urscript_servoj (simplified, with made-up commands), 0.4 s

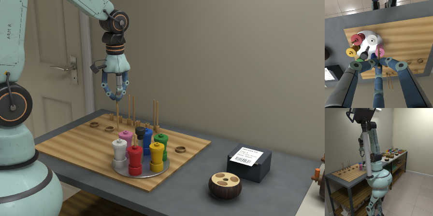R joints 18 0 123 3 52 -73, 341 -106 262, 2 1 -100, 60 80 2, 3, tips 0 -9 146, 9 5 146, -8 4 146. Torso joints 317. Base. Camera -617 -914 683, 79 51 -35, 55 -84 1
servoj([0.3184, 0.0032, 2.1551, 0.0517, 0.8989, -1.2708])
rq_move(250)
set_thumb([0.000, -0.009, 0.146])
set_index([0.009, 0.005, 0.146])
set_middle([-0.008, 0.004, 0.146])
set_torso([0.317])
set_base([0.000, 0.000, 0.0000])

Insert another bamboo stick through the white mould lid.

servoj([0.4048, -0.0269, 2.2168, 0.0444, 0.8749, -1.3412])
rq_move(255)
set_thumb([0.000, -0.005, 0.144])
set_index([0.004, 0.002, 0.143])
set_middle([-0.002, 0.001, 0.143])
